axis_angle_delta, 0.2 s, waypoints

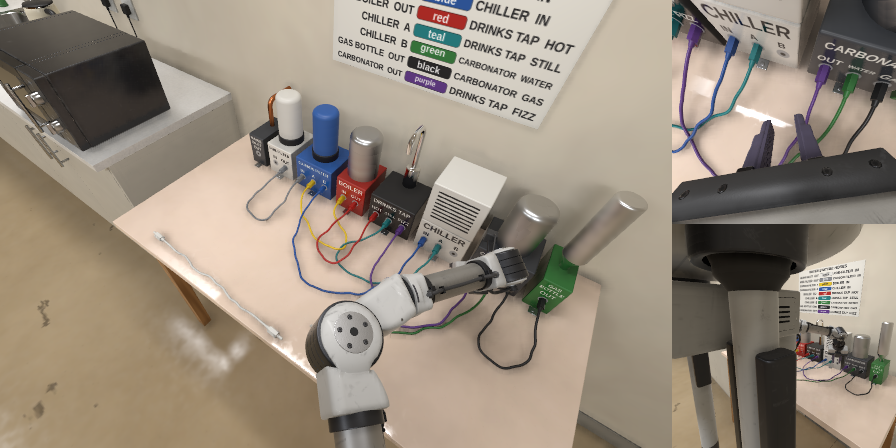R 891 146 114, 38 21 -90, 52 -86 2, 28. Base. Camera 336 184 829, 55 35 -76, 57 -82 3

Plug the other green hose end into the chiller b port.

position: -4.1 3.7 -0.1; rotation: -0.01 0.03 1.00 15.0
base: 0.0 0.0 0.0
